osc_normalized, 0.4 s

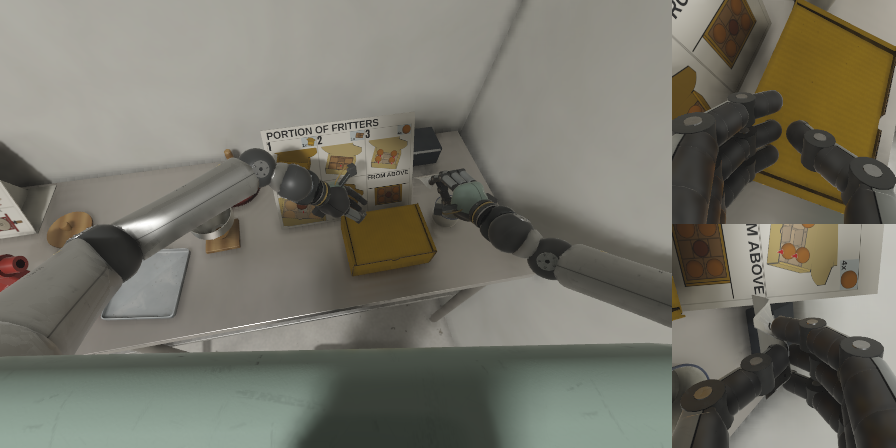R 589 -281 1026, 87 27 -41, 40 7 91, 0, tips 0 -5 144, 23 1 144, 0 8 147, -23 4 144. L 543 -72 969, 18 -64 -75, -88 -44 16, 3, tips 0 11 145, 23 -10 146, 0 -9 146, -23 -10 147. Base. Camera 122 -3 1615, 51 -1 -86, -2 -100 0

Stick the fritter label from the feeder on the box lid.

[-0.371, 0.416, -0.068, 0.014, -0.030, 0.013, 1.00, 0.000, 0.000, 0.000, 0.000, 0.000, 0.000, 0.000, 0.000, 0.000, 0.000, 0.000, 0.000, 0.000, 0.000, 0.000, 0.000, 0.000, 0.000, 0.95, 0.000, 0.000, 0.000, 0.000, 0.000, 0.000, 0.000, 0.000, 0.000, 0.000, 0.000, 0.000, 0.000, 0.000, 0.000]
